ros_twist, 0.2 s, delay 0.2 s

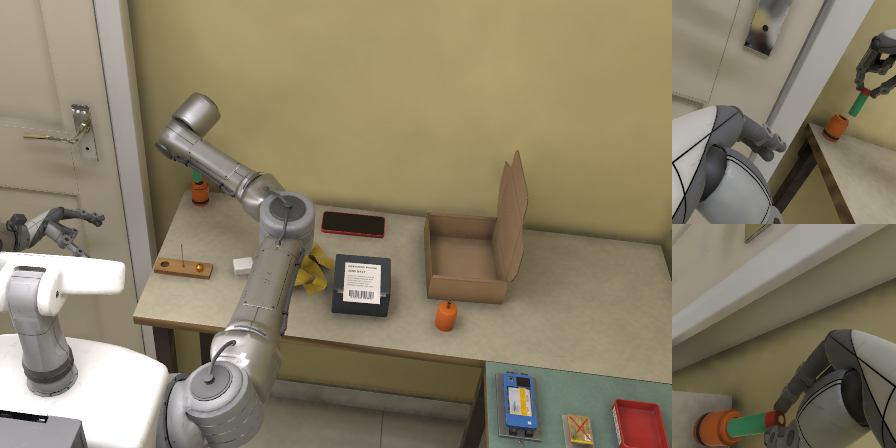R 846 13 146, 32 -24 -92, 58 81 -1, 5, tips 16 35 134, 18 64 135, 7 48 68, -11 47 60. L 633 192 53, 15 -85 -50, -99 -17 0, 104, tips 9 10 133, 26 -112 135, 7 -113 135, -11 -43 71. Base. Camera -602 -423 1241, 76 5 -65, 12 -99 6

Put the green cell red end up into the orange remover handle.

right_twist: {linear: {x: 0.008, y: 0.000, z: -0.020}, angular: {x: 0.00, y: 0.00, z: 0.00}}
right_gripper: {position: 0.000}
right_thumb: {thumb_x: 0.000, thumb_y: 0.005, thumb_z: 0.005}
right_index: {index_x: 0.000, index_y: 0.000, index_z: 0.000}
right_middle: {middle_x: 0.000, middle_y: 0.000, middle_z: 0.000}
right_ring: {ring_x: 0.000, ring_y: 0.000, ring_z: 0.000}
left_twist: {linear: {x: 0.000, y: 0.000, z: 0.000}, angular: {x: 0.00, y: 0.00, z: 0.00}}
left_gripper: {position: 0.104}
left_thumb: {thumb_x: 0.000, thumb_y: 0.000, thumb_z: 0.000}
left_index: {index_x: 0.000, index_y: 0.000, index_z: 0.000}
left_middle: {middle_x: 0.000, middle_y: 0.000, middle_z: 0.000}
left_ring: {ring_x: 0.000, ring_y: 0.000, ring_z: 0.000}
cmd_vel: {linear: {x: 0.000, y: 0.000}, angular: {z: 0.00}}
